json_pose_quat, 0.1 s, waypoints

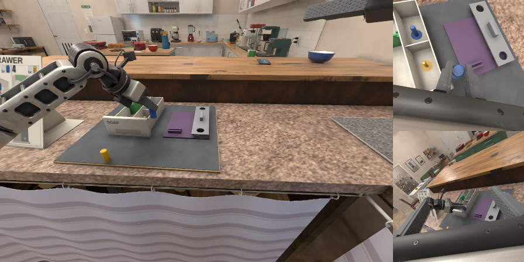R 428 -59 383, 64 76 -12, 68 -64 -36, 110. L 547 271 123, 60 -27 -76, -40 -92 0, 21. Camera 126 19 343, 80 18 -57, 22 -98 0
{"right": {"position": [0.428, -0.059, 0.383], "rotation": [0.384, -0.726, -0.184, -0.540], "gripper": 0.110}, "left": {"position": [0.547, 0.271, 0.123], "rotation": [0.074, 0.917, -0.192, 0.341], "gripper": 0.021}}

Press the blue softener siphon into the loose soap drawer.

{"left": {"position": [0.618, 0.308, 0.123], "rotation": [0.018, 0.935, -0.051, 0.350], "gripper": 0.000}}
